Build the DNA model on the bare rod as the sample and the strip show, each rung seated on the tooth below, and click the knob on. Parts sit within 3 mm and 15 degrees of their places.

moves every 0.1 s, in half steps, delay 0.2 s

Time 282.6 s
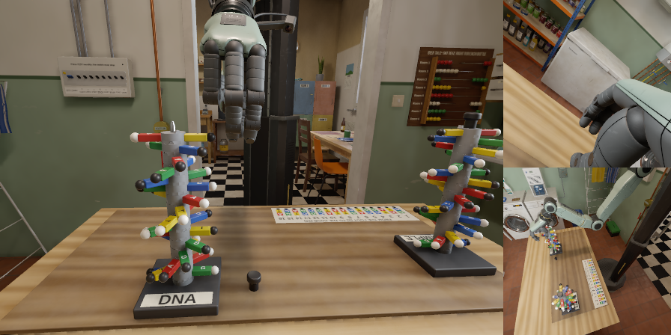C516 R498513340495600495504495400040t520526648i531586650m508586649r487549580e489500448

R516620516
R503620519498502501500
R491618521500500503500
R484610519498500504500
R482596515
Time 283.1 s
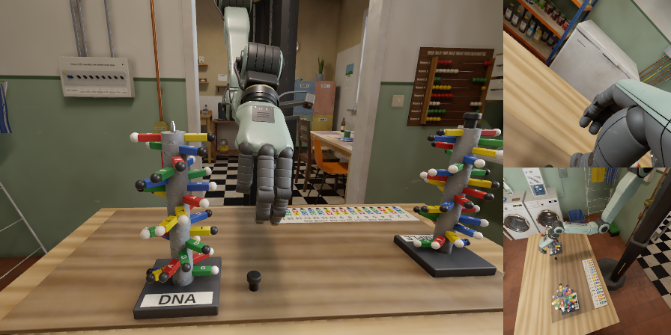C516 R505545344492600495504495400040t520526648i531586650m508586649r487549580e491506460

R483572511498500501500
R488550507
R494528502
hold
hold
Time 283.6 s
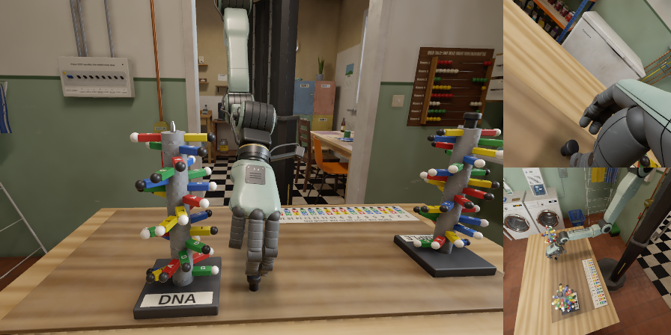C516 R502568347490599495504495400040t520526649i531586650m508586649r487549580e490509466

R498498501500498500500
hold
R500500500
hold
R500510500t500503500i500497500m500497500
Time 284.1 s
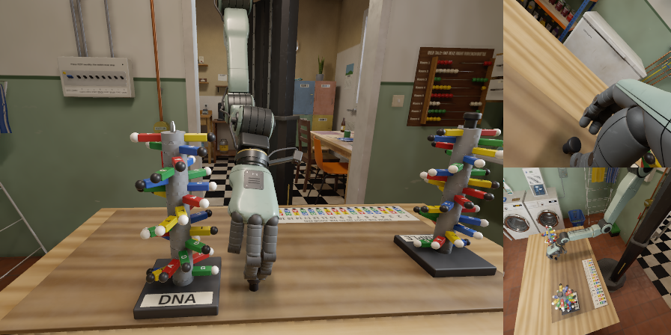C516 R502569347490599494505495400040t520526649i531586650m508586649r487549580e490509466

R500528500t500507500i500493500m500493500
R500534500t500510500i500490500m500490500
R501526502t500505499i500498499m500498499
R501516502t502521494i499491497m499491496r500500497
Rt500499500i500498500m500499500r500499500
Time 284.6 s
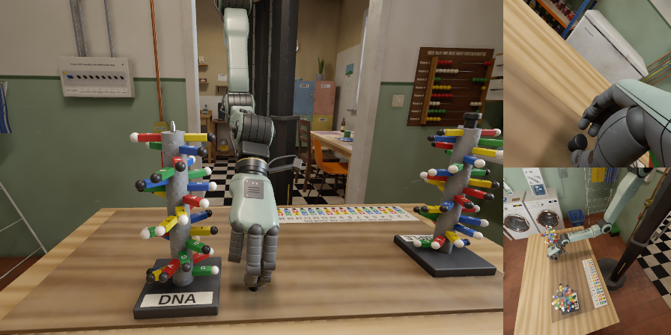C516 R502574347490599495505495400028t520532649i531580650m508580650r487549580e490509465

Rt499499501i500499501r500500501
Rt500507498i500498499m500497499r500500501
Rt503528489i498489496m499488495r500500497
Rt506544478i497479492m499478490
Ri497478492r500500496
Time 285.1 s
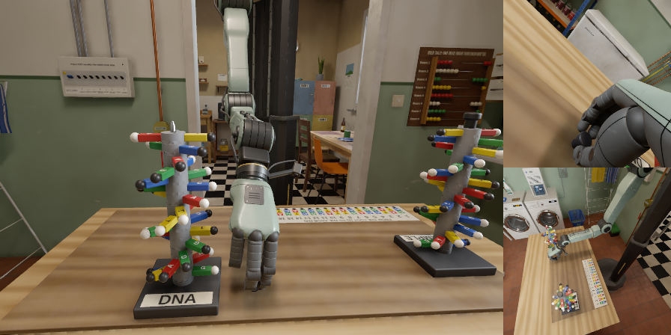C516 R502576348490599494505495400019t520538648i530576649m508576649r487548580e490509465

R500490500t505539481r500500496
R500474500t504537482i497479492
R503448500t503533485i497483494m498482492r500500497
R508422501500498500500t503527489i498487496m498487494r500501497
R514400501500494500500t502521493i498491497m499490496r500501497
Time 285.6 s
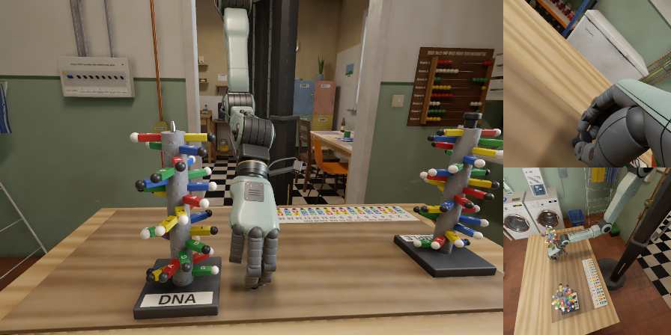C516 R502574348490599494505495400014t520542647i531574649m509575649r487548574e490509465

R520384502500490500500t501516495i499493498m500492497r500501497
R516374500500490500500t501513496m500493498r500501497
R506370500501492502500t501511497i499494499m500494498
R491372502503492500500t501510497i499495499r500502498
R479372502502494499500t501511496i499495498
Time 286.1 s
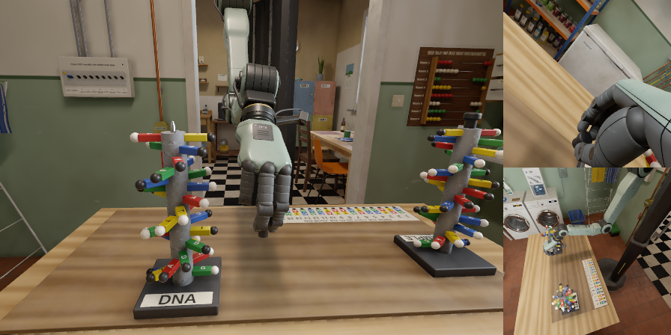C516 R506546348490599493511494401015t520541647i531575649m507575649r487550569e490509465

R464376501
R452380501t501513496i499493498m500492497
R430396501503502500500t501518494i498490497m500490496
R408416496503504500500t502524492i498487497m500487495
R397442493501506502500
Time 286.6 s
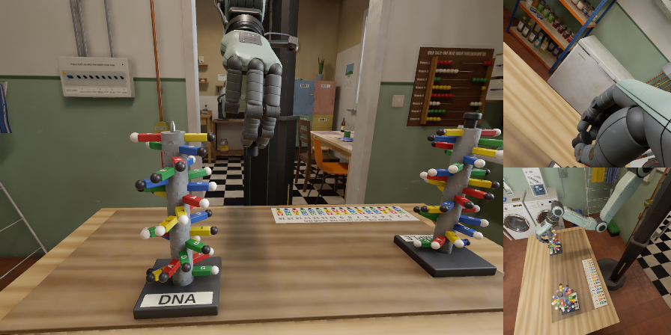C516 R499511349491599492515494401015t520540647i531575649m508575649r487552567e489503454

R400470493500508500500t502523492i498489496m500488495
R420492494500506500500t501519494i498491497m500490496
R448504497501504502500t501514496i499494498m500493497
R473506499t500510497i499495498m500494498
Rt500508498i499497499m500496499
